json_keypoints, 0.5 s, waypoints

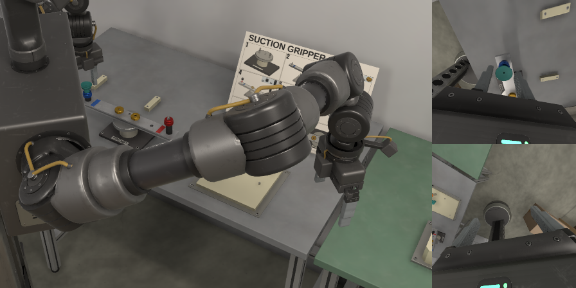R 573 -268 418, 0 0 -100, 0 -100 0, 110. L 169 590 140, 0 0 -100, 95 32 0, 46. Base. Camera 104 -1017 1311, 22 71 -67, 96 -26 3
{"right": {"points": [573.4, -267.8, 538.3, 573.4, -202.8, 418.3, 573.3, -332.8, 418.2]}, "left": {"points": [169.8, 590.3, 259.6, 200.4, 600.5, 139.4, 138.2, 579.4, 139.7]}, "base": [0.0, 0.0, 0.000]}

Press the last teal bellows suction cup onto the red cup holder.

{"right": {"points": [573.7, -267.7, 538.1, 573.7, -202.6, 418.1, 573.6, -332.6, 418.0]}, "left": {"points": [171.3, 588.6, 277.1, 202.8, 599.3, 157.1, 139.7, 578.0, 157.1]}, "base": [0.1, 0.0, 0.000]}
